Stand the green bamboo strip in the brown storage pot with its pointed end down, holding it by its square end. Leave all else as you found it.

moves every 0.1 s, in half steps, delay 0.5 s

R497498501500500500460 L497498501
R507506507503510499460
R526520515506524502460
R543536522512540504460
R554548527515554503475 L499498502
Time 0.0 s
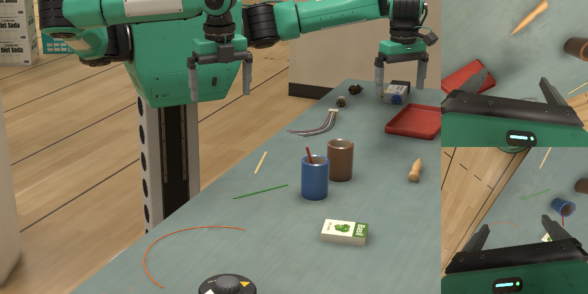C521 R496621633500600500594500534110e408578660 L610640697500600499406500465110e624597789

R554556530517562500500
R551558528518562498500
R548560526518562495500e530532492
R546560525519562494500e523532491
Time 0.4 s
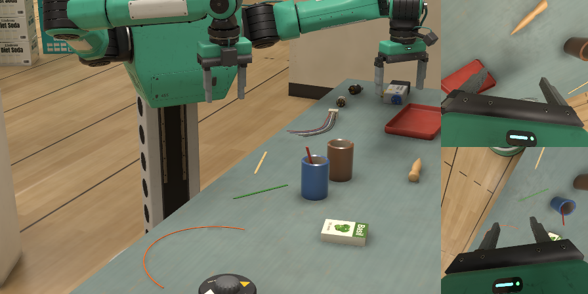C521 R500624634499600503597500523053e410579660 L610640697500600500406500465110e624597789

R549564524517564492500
R549568521517564490500
R549576521513562487500
R549584521512562486500
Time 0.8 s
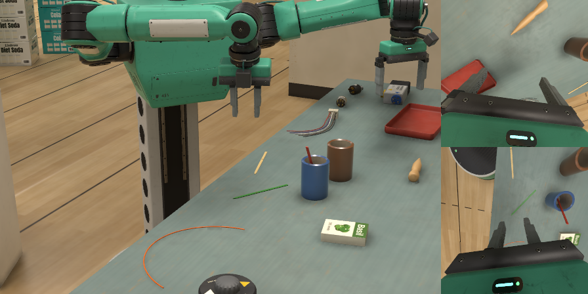C521 R513637640504599517597500475038e421586658 L610640697500600500406500465110e624597789

R545586519511554488500
R539586514508544488500e507544493
R529576510504532491500e511536495
R517558507502518494500e511524498
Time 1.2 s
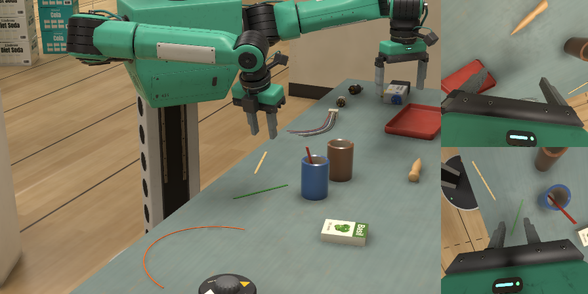C521 R522650644517596523579501439038e423591657 L610640697500600499406500465110e624597789

R507532505501508496500e508516498
R501512503e503510499
Re503508499
hold
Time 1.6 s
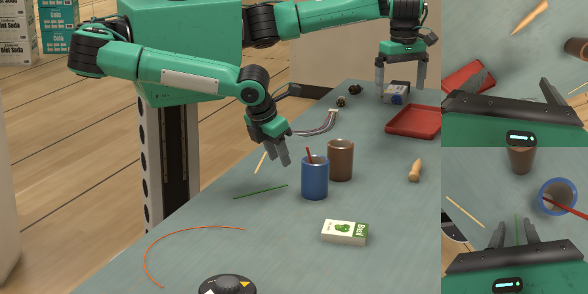C521 R531668648533592521552501415038e424600655 L610640697500600500406500465110e624597789

hold
hold
hold
R494496501
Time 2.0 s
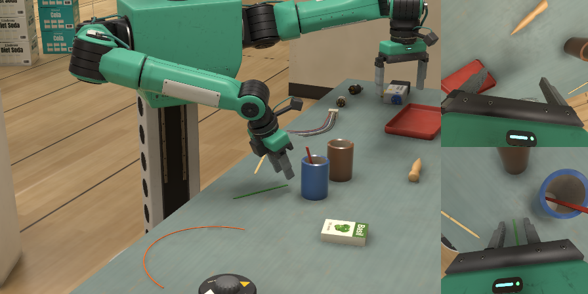C521 R533675648536591519547500412038e424603654 L610640697500600500406500465110e624598789

hold
R496496502
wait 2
R496514502
R495528504
R493534503
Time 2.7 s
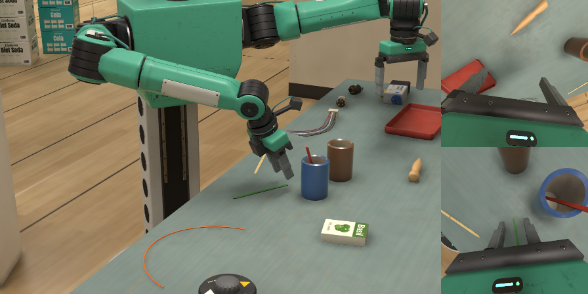C521 R533674648536591519547500412038e424603654 L610640697500600500406500465110e624598789

R494528501
R496522502
R495514504
R496506502
hold
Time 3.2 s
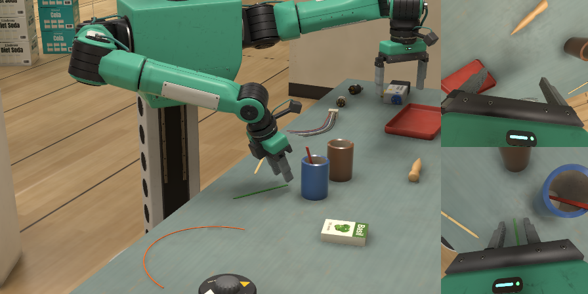C521 R533677649536591519547500412038e424605654 L610640697500600499406500465110e624598789

hold
R496504502500500500462
R496500502
hold
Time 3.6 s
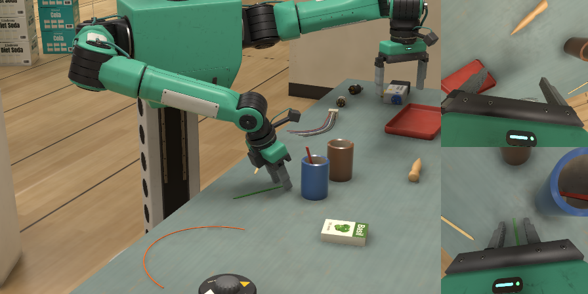C521 R532682649536591519547500412037e424607654 L610640697500600499406500465110e624598789

hold
hold
hold
hold
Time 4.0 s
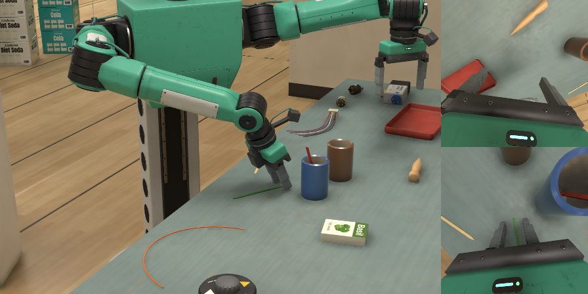C521 R532682649536591519547500412023e424607654 L610640697500600499406500465110e624598789

hold
R502476501501502498500
R508446503503504495500
R520412506507508483500
R532392510512514472500
R544380511516520463500e474486499
R554380513519524455500
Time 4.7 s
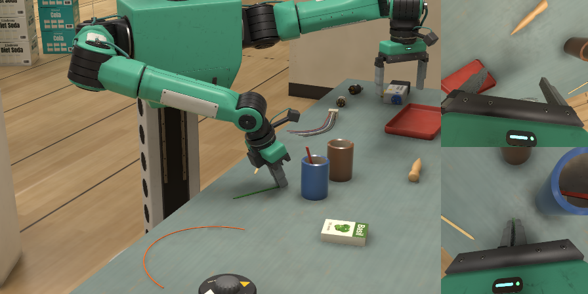C521 R532682649536591519547500412005e424607654 L610640697500600500406500465110e624598789

R563382514517528446500
R567384515518532439500
R569394516514532437500
R569406516510532436500
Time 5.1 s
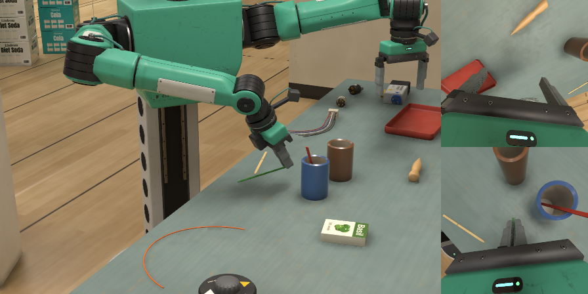C521 R536666650547586521542499409005e420604654 L610640697500600500406500465110e624598789

R564426517506530441500
R556442521505524447500e559382534
R551454521501522450500e583380545
R552466516496526449500e595436539
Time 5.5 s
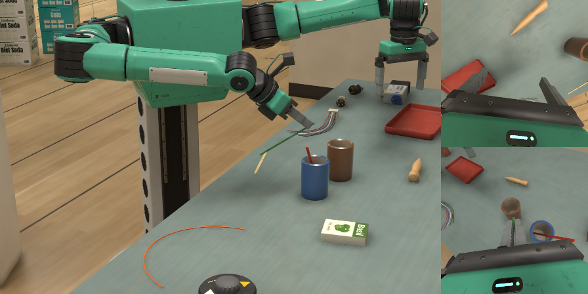C521 R549642652577561518523500403005e415603653 L610640697500600500406500465110e624598789

R548480511495528451500e592496522
R537492506496524461500
R524498504497516473500
hold
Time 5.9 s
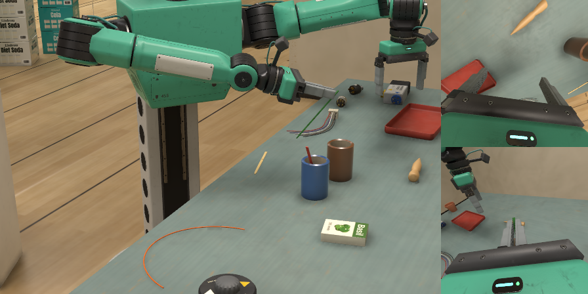C521 R563626656597523503503501400005e420589657 L610640697500600500406500465110e624598789

hold
hold
hold
hold
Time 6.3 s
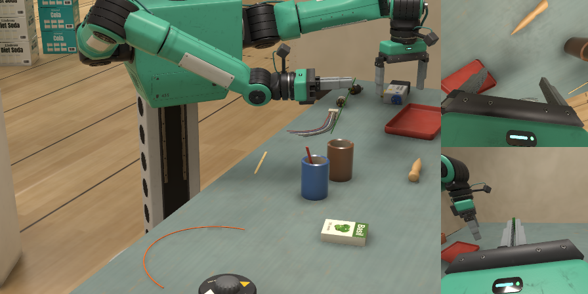C521 R573621658599490486486500401005e437583663 L610640697500600500406500465110e624597789

hold
R501498503
hold
hold
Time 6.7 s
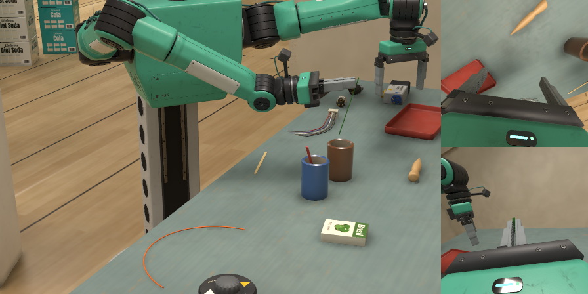C521 R575621659597485483483500401005e440585663 L610640697500600499406500465110e624597789

hold
R495522504
R493548503
R493568503e517552490
R492574502e518556491
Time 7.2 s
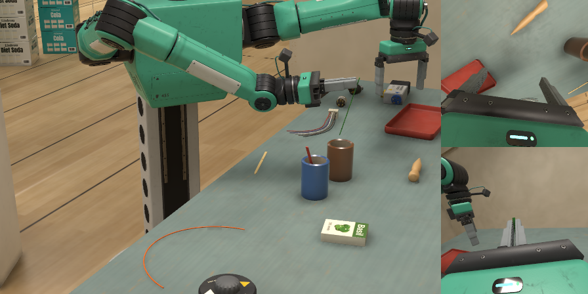C521 R575621659597485483483500401005e440585663 L610640697500600500406500465110e624597789

R492572504e517554492
R493562503e512548494
R493544503e514536497
R494528501
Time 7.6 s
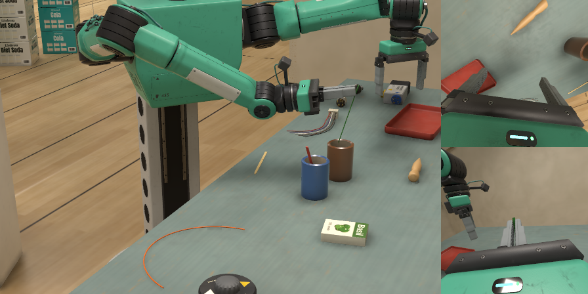C521 R575628659597485483483500401005e441589662 L610640697500600499406500465110e624597789

R497512501
hold
hold
hold
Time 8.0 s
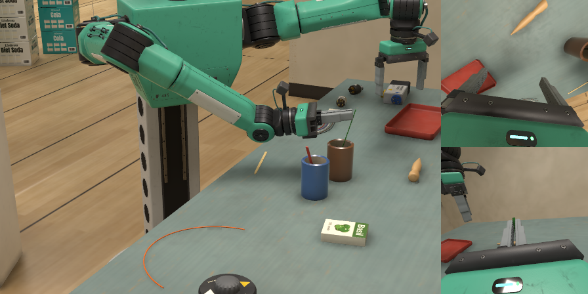C521 R574643659597485483483500401005e443599660 L610640697500600500406500465110e624597789

hold
R496498502
R494496501
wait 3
R497498501499500497540
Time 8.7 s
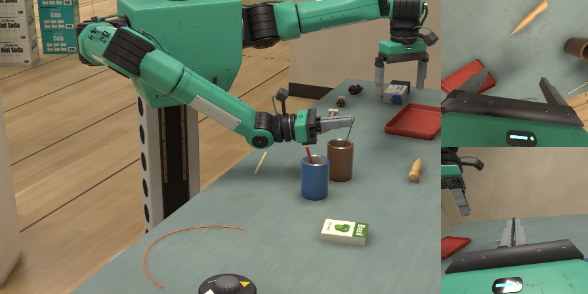C521 R574646659597485483483500401005e444601660 L610640697500600499406500465110e624597789

hold
R497498501500500500500
hold
hold
hold
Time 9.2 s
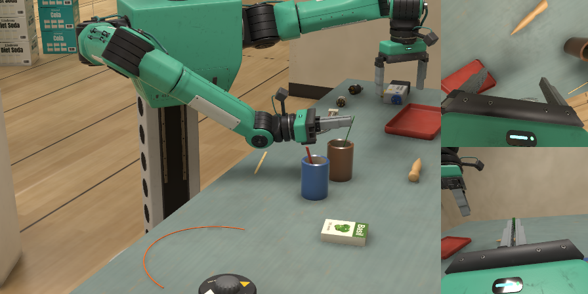C521 R574645659597485483483500401005e444601660 L610640697500600500406500465110e624597789

R488498504
R468498507
R449490511
R438474513e452470492
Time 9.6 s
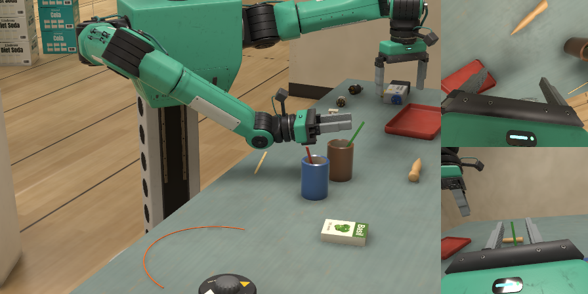C521 R574645659597485483483500401045e444602660 L610640697500600500406500465110e624597789

R442460511e455460495
R458454508e464462499
R479464505
R492480504
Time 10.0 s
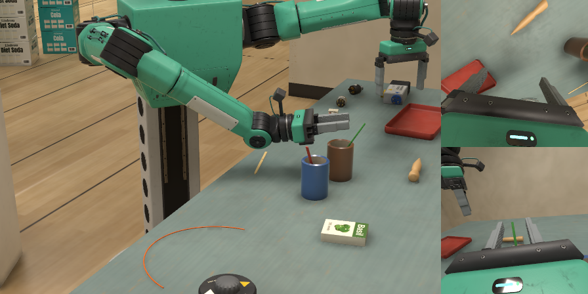C521 R571645659597485483483500401045e441601659 L610640697500600500406500465110e624597789

hold
hold
hold
hold
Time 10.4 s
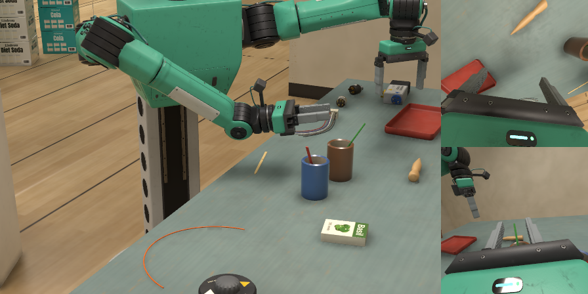C521 R560639661597485483483500401045e432594658 L610639697500600499406500465110e624597789

R497498501
hold
hold
hold
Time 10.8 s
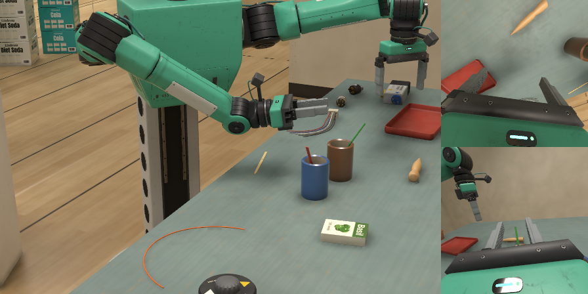C521 R560637662597485483483500401045e431592658 L610640697500600500406500465110e624598789

hold
hold
hold
hold
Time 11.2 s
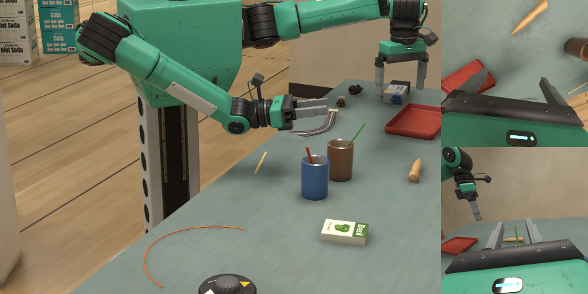C521 R559637662597485483483500401045e431592658 L610640697500600500406500465110e624598789

hold
hold
hold
hold
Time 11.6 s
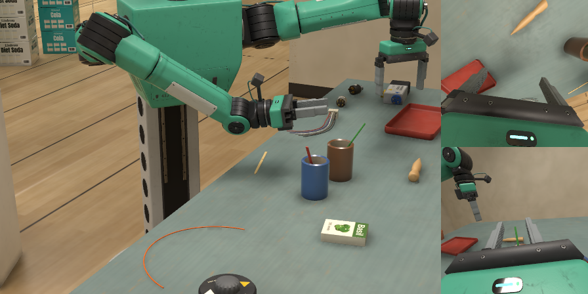C521 R559637662597485483483500401045e431592658 L610640697500600500406500465110e624598789

done
